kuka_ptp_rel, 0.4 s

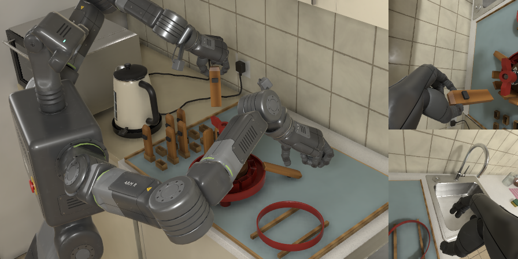R joints 139 68 -121 108 -97 70 -111, 480 -345 316, 11 23 -97, 91 -42 0, 59, tips 15 10 125, 23 84 125, 6 83 126, -10 40 66, -22 39 59. L joints 134 24 -104 107 83 -82 46, 456 77 364, 22 45 -87, -90 43 0, 15, tips 15 -26 124, 15 -65 126, 7 -45 63, -10 -43 56, -22 -42 51. Torso joints 378. Base. Camera -188 -1380 1186, 31 79 -53, 91 -40 -7

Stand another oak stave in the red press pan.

R: PTP_REL {A1 -0.03, A2 -0.05, A3 -0.03, A4 0.14, A5 -0.10, A6 -0.02, A7 0.19}
L: PTP_REL {A1 0.22, A2 -15.21, A3 -1.38, A4 -15.74, A5 5.35, A6 -9.11, A7 9.96}
L: GRIP(0.0)
